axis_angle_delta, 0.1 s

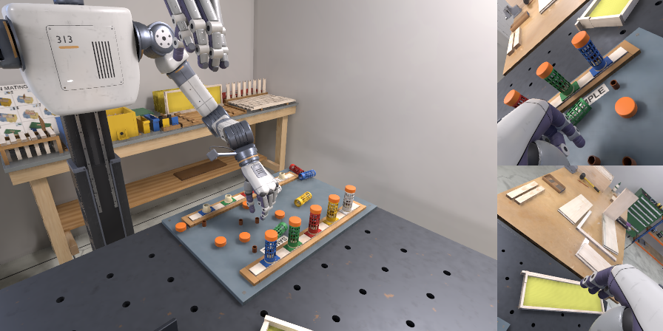R 634 30 1337, 0 0 -100, 100 0 0, 96, tips 15 -12 123, 21 106 124, 4 106 125, -13 107 122, -28 104 102. L 534 253 907, 0 0 -100, -100 0 0, 15, tips 15 -25 124, 15 -68 125, 6 -43 74, -10 -40 66, -21 -39 59. Base. Camera 1039 -214 1378, -69 59 -43, 65 76 1

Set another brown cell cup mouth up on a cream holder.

right position: -0.1 0.1 0.0; thumb: 0.0 0.0 0.0
left position: 0.0 0.0 -0.5; rotation: -0.15 -0.95 -0.29 0.2; gripper: 1.6; thumb: 0.0 0.0 0.0; index: 0.0 0.0 0.0; middle: 0.0 -0.1 0.0; ring: 0.0 0.0 0.0; little: 0.1 0.0 0.0
base: 0.0 0.0 0.0
